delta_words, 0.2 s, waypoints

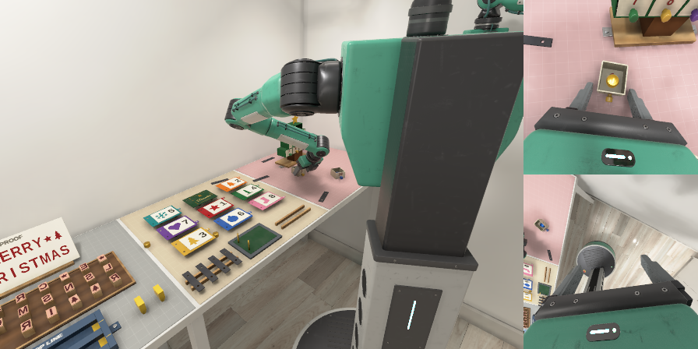R 719 122 1000, 0 100 0, 98 0 -20, 110. L 162 573 1214, -31 79 53, 87 1 49, 66. Base. Camera 1366, -2 43 90, 100 6 0

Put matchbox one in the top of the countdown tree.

R right 0 L left 1 down 2 away 1 tipaway 0 B500500500
